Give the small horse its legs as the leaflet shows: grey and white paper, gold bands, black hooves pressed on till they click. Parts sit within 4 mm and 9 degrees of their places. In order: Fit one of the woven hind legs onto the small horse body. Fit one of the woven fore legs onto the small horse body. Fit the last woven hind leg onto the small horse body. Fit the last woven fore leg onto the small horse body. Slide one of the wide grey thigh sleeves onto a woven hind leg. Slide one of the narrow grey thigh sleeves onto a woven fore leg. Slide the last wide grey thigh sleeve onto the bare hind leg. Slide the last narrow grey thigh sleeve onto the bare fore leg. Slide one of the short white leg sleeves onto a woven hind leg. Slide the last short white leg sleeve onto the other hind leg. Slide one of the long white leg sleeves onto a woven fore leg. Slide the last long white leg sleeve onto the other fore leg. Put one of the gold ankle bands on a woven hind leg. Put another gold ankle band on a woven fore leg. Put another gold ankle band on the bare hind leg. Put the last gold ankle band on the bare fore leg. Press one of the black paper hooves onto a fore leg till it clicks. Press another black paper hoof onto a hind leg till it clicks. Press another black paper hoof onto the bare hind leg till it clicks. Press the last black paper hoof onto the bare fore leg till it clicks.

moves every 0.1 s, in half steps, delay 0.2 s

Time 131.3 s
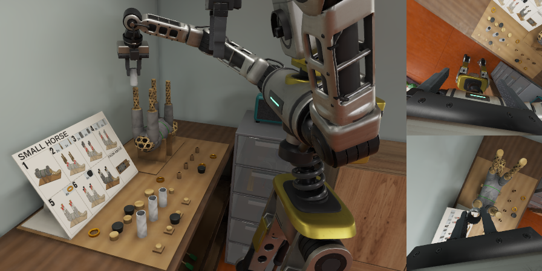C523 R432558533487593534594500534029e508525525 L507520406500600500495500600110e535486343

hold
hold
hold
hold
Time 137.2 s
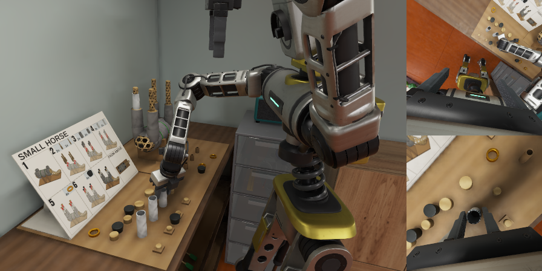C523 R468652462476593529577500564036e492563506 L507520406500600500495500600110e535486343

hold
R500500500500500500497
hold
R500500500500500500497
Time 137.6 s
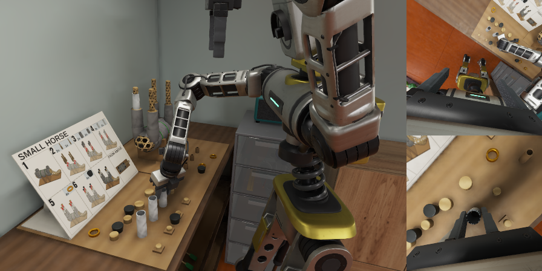C523 R468652462476593529577500564030e492563506 L507520406500600500495500600110e535486343

hold
R500500500500500500497
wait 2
R500480500
R500456500e498468509
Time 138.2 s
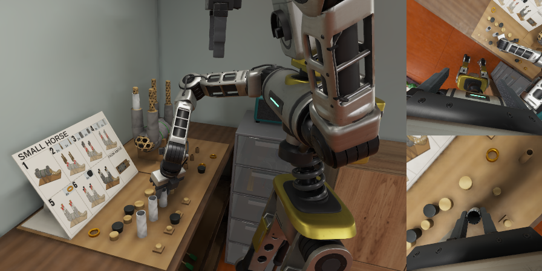C523 R468652462476593529577500564029e492563506 L507520406500600500495500600110e535486343

R497432505
R496416514
R493404525
R491400534500500500500
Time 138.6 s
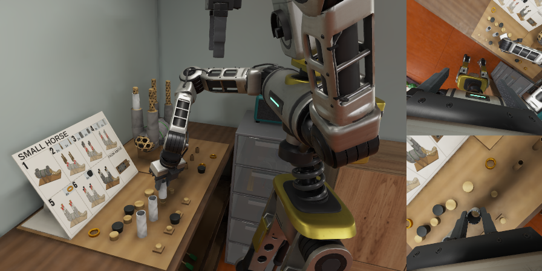C523 R467638463476593529576500564029e493555511 L507520406500600500495500600110e535486343

R489400539e528438544
R487400541e535440546
R487402546
R488404550
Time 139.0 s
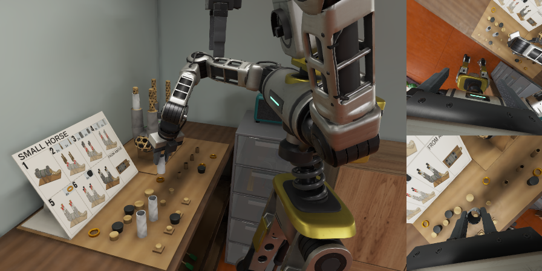C523 R465616471476593528576501565029e499542521 L507520406500600500495500600110e535486342

R484404553
R485408555
R482410558
R481412562e540474528
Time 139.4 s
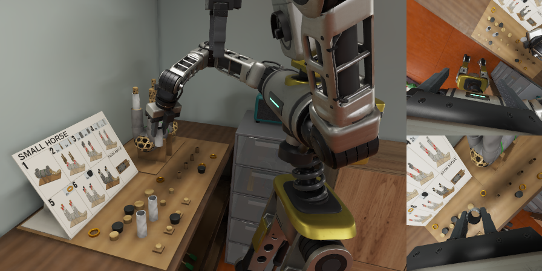C523 R462595483476593528576500565029e509535530 L507520406500600500495500600110e535487343

R482416566e539476526
R481418568
R478422573
R477426578
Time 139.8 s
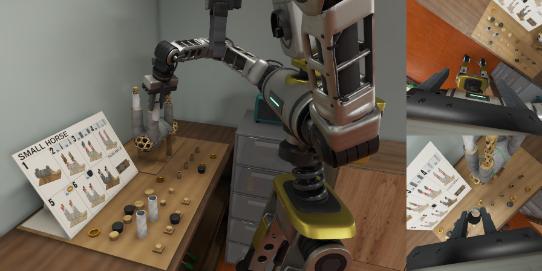C523 R458576497476593528576500565029e518530536 L507520406500600500495500600110e535486343

R477434584
R476444589
R475458589
R475474585
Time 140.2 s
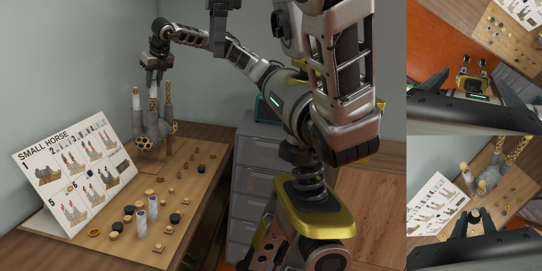C523 R453561515476593528576500565029e523529540 L507520406500600500495500600110e535486343

R482492564
R489506539
R495508518
hold
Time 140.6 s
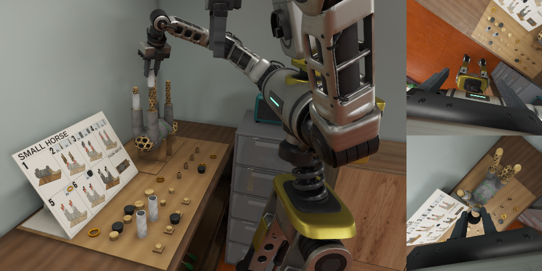C523 R449559529476593528576500565029e525530541 L507520406500600500495500600110e535486343

hold
hold
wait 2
R499508498
R499516498
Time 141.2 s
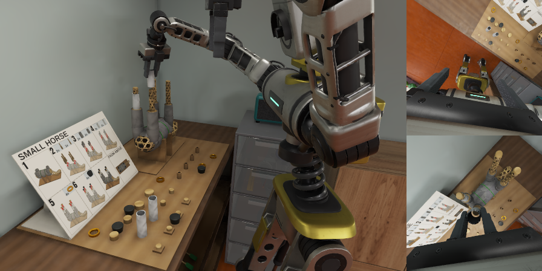C523 R449559530476593528576500565029e525531541 L507520406500600500495500600110e535486343

R500522500e505500503
R500526500
R500528500
R500534500
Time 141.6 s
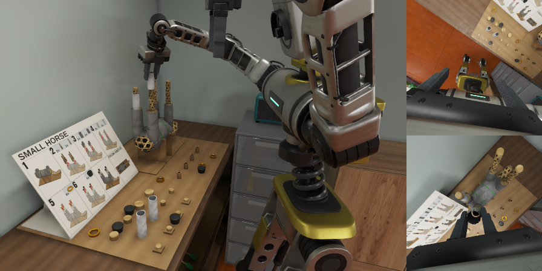C523 R449563530476593529576500564029e526531542 L507520406500600500495500600110e535486343

R500546500
R500556500
R500560500
R500560500
